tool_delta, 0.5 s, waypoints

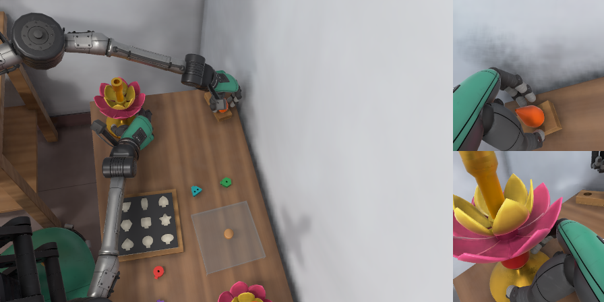R -166 910 569, -45 66 60, 73 -12 67, 56, tips 20 10 125, 24 80 125, 8 82 125, -10 41 61, -22 40 56. L 105 893 635, 0 100 0, -84 0 -55, 41, tips 15 -19 124, 24 -75 125, 6 -75 125, -10 -40 66, -21 -39 59. Base. Camera 1741, 11 87 47, 99 -13 0

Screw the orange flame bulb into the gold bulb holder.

R493499506501499501485t496504500i500500500m498498501r500500500l501500500 L499499501500501501485t500493500i500509500m500509500r500500499l500500500 B500500500
